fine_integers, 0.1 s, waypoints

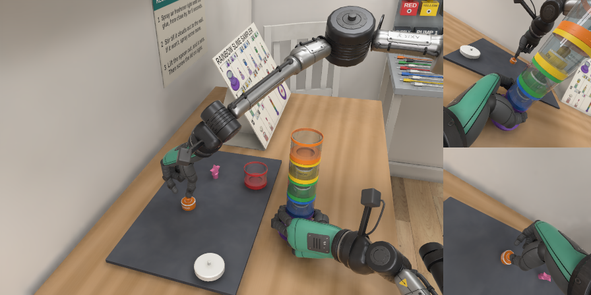R 696 -163 53, 0 0 -100, 90 -43 0, 10, tips 13 29 124, 15 65 126, 7 43 74, -10 41 66, -22 39 60. L 442 -114 39, 9 -93 -36, -99 -10 1, 39, tips 15 -16 124, 24 -68 125, 6 -73 125, -10 -44 55, -22 -42 51. Base. Camera 536 456 558, 9 -84 -53, -100 -7 -4
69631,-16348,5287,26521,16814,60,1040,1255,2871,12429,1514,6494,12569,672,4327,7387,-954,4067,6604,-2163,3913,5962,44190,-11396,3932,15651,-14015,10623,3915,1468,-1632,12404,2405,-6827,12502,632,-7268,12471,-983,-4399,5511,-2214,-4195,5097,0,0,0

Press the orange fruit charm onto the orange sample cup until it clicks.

69662,-16867,5275,26443,16731,-56,1009,1710,2864,12534,1492,6509,12583,667,4334,7404,-956,4074,6463,-2148,3913,5966,44501,-11481,3890,15698,-13980,10532,2553,1648,-5124,11404,2171,-5306,12072,545,-5579,11864,-992,-4358,5504,-2179,-4194,5105,64,36,0
